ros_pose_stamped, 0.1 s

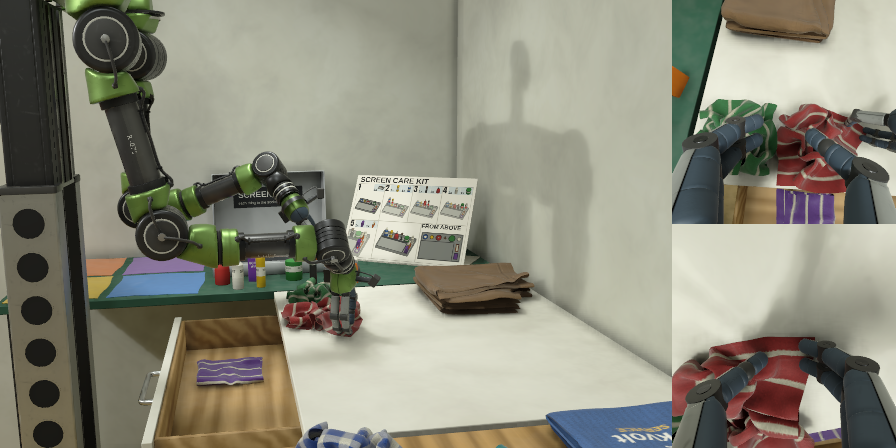R 544 -95 821, 6 14 -99, -43 -89 -16, 33, tips 0 -26 145, 12 24 146, -12 24 146. L 512 91 963, 53 0 -85, 0 -100 0, 45, tips 0 32 145, 12 -30 147, -12 -30 147. Base. Camera 307 -1677 1326, 13 98 -17, 99 -14 -2
right_pose: {position: {x: 0.5443, y: -0.0949, z: 0.8206}, orientation: {x: -0.971, y: 0.225, z: -0.016, w: 0.076}}
right_gripper: {position: 0.0334}
right_thumb: {thumb_x: 0.0000, thumb_y: -0.0265, thumb_z: 0.1454}
right_index: {index_x: 0.0115, index_y: 0.0243, index_z: 0.1462}
right_middle: {middle_x: -0.0115, middle_y: 0.0238, middle_z: 0.1462}
left_pose: {position: {x: 0.5117, y: 0.0909, z: 0.9628}, orientation: {x: 0.962, y: 0.001, z: 0.274, w: 0.001}}
left_gripper: {position: 0.0454}
left_thumb: {thumb_x: 0.0000, thumb_y: 0.0320, thumb_z: 0.1452}
left_index: {index_x: 0.0115, index_y: -0.0304, index_z: 0.1469}
left_middle: {middle_x: -0.0115, middle_y: -0.0305, middle_z: 0.1470}
base: {forward: 0.0000, left: 0.0000, turn_left: 0.000}

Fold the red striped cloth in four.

right_pose: {position: {x: 0.5449, y: -0.0939, z: 0.8163}, orientation: {x: -0.974, y: 0.226, z: -0.002, w: 0.007}}
right_gripper: {position: 0.0360}
right_thumb: {thumb_x: 0.0000, thumb_y: -0.0268, thumb_z: 0.1455}
right_index: {index_x: 0.0115, index_y: 0.0257, index_z: 0.1466}
right_middle: {middle_x: -0.0115, middle_y: 0.0268, middle_z: 0.1464}
left_pose: {position: {x: 0.5119, y: 0.0909, z: 0.9626}, orientation: {x: 0.962, y: 0.001, z: 0.274, w: 0.001}}
left_gripper: {position: 0.0452}
left_thumb: {thumb_x: 0.0000, thumb_y: 0.0318, thumb_z: 0.1452}
left_index: {index_x: 0.0115, index_y: -0.0307, index_z: 0.1470}
left_middle: {middle_x: -0.0115, middle_y: -0.0303, middle_z: 0.1470}
base: {forward: -0.0001, left: -0.0001, turn_left: 0.000}
